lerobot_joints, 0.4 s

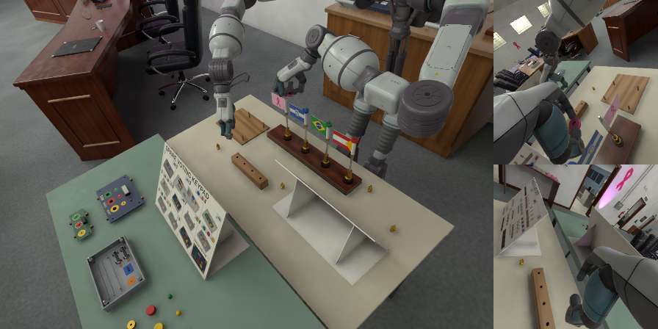R joints 96 52 -108 95 88 -34 -2, 718 -214 238, 0 -1 -100, 71 71 -1, 19, tips 25 31 133, 25 86 136, 9 54 93. L joints 81 23 -88 129 40 -87 75, 452 -140 316, 0 0 -100, -88 48 0, 10, tips 25 -36 133, 26 -77 135, 9 -55 81. Torso joints 566. Base. Camera 1125 620 1017, -32 -60 -73, -79 60 -14
{"right_j1.pos": 95.9, "right_j2.pos": 52.4, "right_j3.pos": -108.0, "right_j4.pos": 95.3, "right_j5.pos": 88.1, "right_j6.pos": -34.3, "right_j7.pos": -2.2, "right_grip.pos": 16, "right_thumb_x.pos": 24.6, "right_thumb_y.pos": 31.2, "right_thumb_z.pos": 132.9, "right_index_x.pos": 25.3, "right_index_y.pos": 85.9, "right_index_z.pos": 135.5, "right_middle_x.pos": 8.9, "right_middle_y.pos": 54.4, "right_middle_z.pos": 92.9, "left_j1.pos": 81.3, "left_j2.pos": 23.4, "left_j3.pos": -88.0, "left_j4.pos": 129.4, "left_j5.pos": 39.9, "left_j6.pos": -86.5, "left_j7.pos": 75.3, "left_grip.pos": 8, "left_thumb_x.pos": 24.6, "left_thumb_y.pos": -35.6, "left_thumb_z.pos": 133.5, "left_index_x.pos": 26.4, "left_index_y.pos": -76.7, "left_index_z.pos": 135.0, "left_middle_x.pos": 8.9, "left_middle_y.pos": -55.4, "left_middle_z.pos": 80.8, "t1.pos": 565.5, "forward.pos": 0.0, "left.pos": 0.0, "turn_left.pos": 0.0}

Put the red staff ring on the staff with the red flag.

{"right_j1.pos": 95.8, "right_j2.pos": 52.4, "right_j3.pos": -108.0, "right_j4.pos": 95.3, "right_j5.pos": 88.1, "right_j6.pos": -34.2, "right_j7.pos": -2.2, "right_grip.pos": 16, "right_thumb_x.pos": 24.6, "right_thumb_y.pos": 31.1, "right_thumb_z.pos": 132.9, "right_index_x.pos": 25.3, "right_index_y.pos": 86.0, "right_index_z.pos": 135.5, "right_middle_x.pos": 8.9, "right_middle_y.pos": 54.5, "right_middle_z.pos": 93.0, "left_j1.pos": 80.0, "left_j2.pos": 19.9, "left_j3.pos": -89.4, "left_j4.pos": 127.3, "left_j5.pos": 37.9, "left_j6.pos": -85.9, "left_j7.pos": 75.7, "left_grip.pos": 0, "left_thumb_x.pos": 25.2, "left_thumb_y.pos": -39.5, "left_thumb_z.pos": 132.4, "left_index_x.pos": 26.9, "left_index_y.pos": -73.3, "left_index_z.pos": 133.8, "left_middle_x.pos": 8.9, "left_middle_y.pos": -55.5, "left_middle_z.pos": 80.8, "t1.pos": 565.9, "forward.pos": 0.0, "left.pos": -0.1, "turn_left.pos": 0.0}
